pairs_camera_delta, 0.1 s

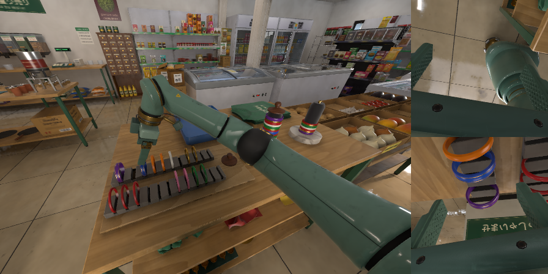R -215 45 458, -42 78 47, 37 62 -70, 87. L -456 123 159, 0 83 55, 94 -19 28, 110. Base. Head -20 34. Camera 420, 0 -83 -56

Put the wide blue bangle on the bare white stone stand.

R: position x=-6 y=+13 z=+13 rotation rx=+0.0 ry=-0.1 rz=+1.1 | L: position x=+0 y=+0 z=+0 | base forward=+0 left=+0 turn_left=+0.0
